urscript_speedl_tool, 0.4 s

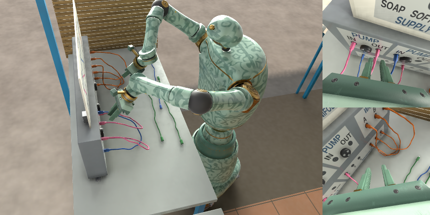R -153 923 1154, -56 77 31, 48 0 88, 31. L -194 923 847, -61 77 -19, -30 0 95, 22. Base. Camera 1157, 2 71 70, 100 -3 0

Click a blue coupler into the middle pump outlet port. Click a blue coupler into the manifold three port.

speedl(in_tool([0.069, 0.166, 0.055, -0.30, 0.01, 0.34]), a=5) # right
rq_move(184) # right
speedl(in_tool([-0.122, -0.011, -0.108, 0.40, 0.01, -0.48]), a=5) # left
rq_move(198) # left
set_base([0.000, 0.000, 0.000])
